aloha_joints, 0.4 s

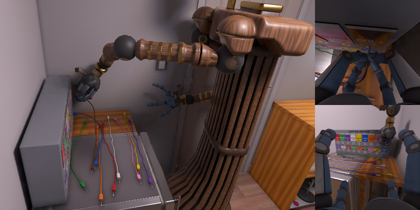R joints 5 -59 10 125 134 -52 3, 318 -182 155, 88 45 17, 44 -59 -68, 195, tips 0 -110 179, 109 0 179, 0 109 179, -109 0 179. L joints -4 92 -118 75 61 -73 -116, 815 -121 169, 56 21 -80, 76 -51 41, 10, tips 0 13 176, 11 0 175, 4 -16 177, -18 3 177. Torso joints 446. Base. Camera 485 1170 810, -11 -88 -45, -99 7 10
[-0.064, 1.609, -2.053, 1.315, 1.066, -1.273, -2.033, 0.05, 0.000, 0.013, 0.176, 0.011, 0.000, 0.175, 0.004, -0.016, 0.177, -0.018, 0.003, 0.177, 0.085, -1.032, 0.169, 2.184, 2.344, -0.907, 0.053, 1.00, 0.000, -0.110, 0.179, 0.109, 0.000, 0.179, 0.000, 0.109, 0.179, -0.109, 0.000, 0.179, 0.446, 0.000, 0.000, 0.000]

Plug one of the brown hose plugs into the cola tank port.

[-0.082, 1.602, -2.099, 1.329, 0.957, -1.285, -1.941, 0.00, 0.000, 0.011, 0.175, 0.007, 0.000, 0.173, 0.000, -0.008, 0.173, -0.009, 0.000, 0.173, 0.085, -1.032, 0.169, 2.184, 2.344, -0.907, 0.053, 1.00, 0.000, -0.110, 0.179, 0.109, 0.000, 0.179, 0.000, 0.109, 0.179, -0.109, 0.000, 0.179, 0.446, 0.000, 0.000, 0.000]
